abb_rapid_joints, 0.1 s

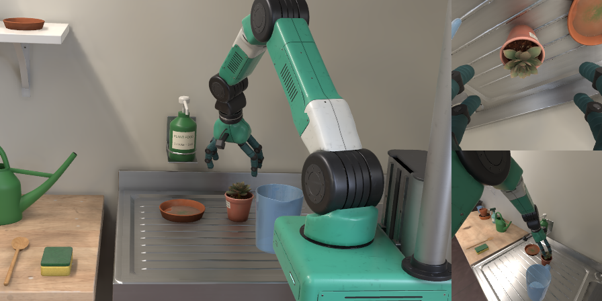R joints 73 43 93 -30 31 -22, 174 -595 167, -16 -35 -92, 89 -45 2, 105, tips 19 -60 146, 18 61 146, -18 60 147, -18 -61 147. Torso joints 930. Camera 450 1277 752, -13 -95 -28, -99 12 5
MoveAbsJ [73.2,42.6,92.6,-29.7,30.7,-22.2], vmax, fine, tool0;
g_MoveTo 105.2;
Set_thumb [18.5,-60.3,146.3];
Set_index [18.4,60.9,146.5];
Set_middle [-18.4,60.4,146.5];
Set_ring [-18.4,-60.8,146.5];
Set_torso [929.7];

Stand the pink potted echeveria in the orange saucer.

MoveAbsJ [73.0,45.9,91.2,-31.5,31.2,-16.9], vmax, fine, tool0;
g_MoveTo 105.0;
Set_thumb [18.5,-60.1,146.3];
Set_index [18.4,60.5,146.5];
Set_middle [-18.4,60.1,146.6];
Set_ring [-18.4,-60.5,146.5];
